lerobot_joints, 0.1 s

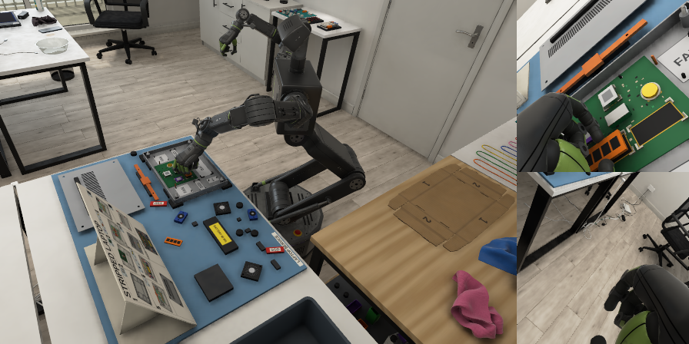R joints 92 106 -65 103 120 -87 -37, 304 -478 206, 0 0 -100, 76 64 0, 17, tips 17 24 107, 17 70 108, 7 43 74, -10 40 66, -21 39 59. L joints -48 132 27 119 57 -56 108, 477 312 29, 0 0 -100, -88 -48 0, 10, tips 17 -29 107, 18 -64 108, 7 -44 66, -10 -41 59, -21 -40 53. Torso joints 257. Base. Camera 333 1417 954, -10 -76 -64, -99 7 7
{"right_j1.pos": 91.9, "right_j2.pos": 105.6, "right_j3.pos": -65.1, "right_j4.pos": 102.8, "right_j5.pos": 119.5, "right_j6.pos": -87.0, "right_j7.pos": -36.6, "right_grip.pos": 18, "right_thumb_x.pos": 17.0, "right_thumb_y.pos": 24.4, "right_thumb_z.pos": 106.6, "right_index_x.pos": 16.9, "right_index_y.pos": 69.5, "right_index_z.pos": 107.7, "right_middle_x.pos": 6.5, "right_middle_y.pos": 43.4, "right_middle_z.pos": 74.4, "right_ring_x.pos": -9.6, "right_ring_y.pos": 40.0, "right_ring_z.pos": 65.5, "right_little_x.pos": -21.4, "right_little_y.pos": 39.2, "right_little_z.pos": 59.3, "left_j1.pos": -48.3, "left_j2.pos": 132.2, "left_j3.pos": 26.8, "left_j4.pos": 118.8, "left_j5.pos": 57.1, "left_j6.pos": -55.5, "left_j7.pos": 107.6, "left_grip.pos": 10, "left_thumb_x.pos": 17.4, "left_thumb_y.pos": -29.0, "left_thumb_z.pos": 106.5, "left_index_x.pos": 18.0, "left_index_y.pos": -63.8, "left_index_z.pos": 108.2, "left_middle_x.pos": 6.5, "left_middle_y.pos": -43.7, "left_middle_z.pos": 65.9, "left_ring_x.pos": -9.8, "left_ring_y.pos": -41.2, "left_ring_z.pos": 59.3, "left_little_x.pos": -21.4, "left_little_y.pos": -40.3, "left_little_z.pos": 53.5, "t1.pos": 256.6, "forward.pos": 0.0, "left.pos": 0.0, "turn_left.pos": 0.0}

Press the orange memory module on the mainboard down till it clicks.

{"right_j1.pos": 91.9, "right_j2.pos": 105.6, "right_j3.pos": -65.1, "right_j4.pos": 102.8, "right_j5.pos": 119.5, "right_j6.pos": -87.0, "right_j7.pos": -36.6, "right_grip.pos": 18, "right_thumb_x.pos": 16.6, "right_thumb_y.pos": 24.2, "right_thumb_z.pos": 107.2, "right_index_x.pos": 17.7, "right_index_y.pos": 68.9, "right_index_z.pos": 107.8, "right_middle_x.pos": 6.5, "right_middle_y.pos": 43.3, "right_middle_z.pos": 73.6, "right_ring_x.pos": -9.7, "right_ring_y.pos": 40.0, "right_ring_z.pos": 64.9, "right_little_x.pos": -20.8, "right_little_y.pos": 39.3, "right_little_z.pos": 58.6, "left_j1.pos": -49.3, "left_j2.pos": 132.4, "left_j3.pos": 26.9, "left_j4.pos": 118.4, "left_j5.pos": 56.3, "left_j6.pos": -55.6, "left_j7.pos": 108.7, "left_grip.pos": 0, "left_thumb_x.pos": 17.4, "left_thumb_y.pos": -30.8, "left_thumb_z.pos": 105.3, "left_index_x.pos": 18.0, "left_index_y.pos": -58.7, "left_index_z.pos": 106.2, "left_middle_x.pos": 6.5, "left_middle_y.pos": -44.7, "left_middle_z.pos": 65.1, "left_ring_x.pos": -9.9, "left_ring_y.pos": -41.5, "left_ring_z.pos": 59.2, "left_little_x.pos": -21.4, "left_little_y.pos": -41.3, "left_little_z.pos": 52.6, "t1.pos": 256.6, "forward.pos": -0.1, "left.pos": 0.0, "turn_left.pos": 0.0}
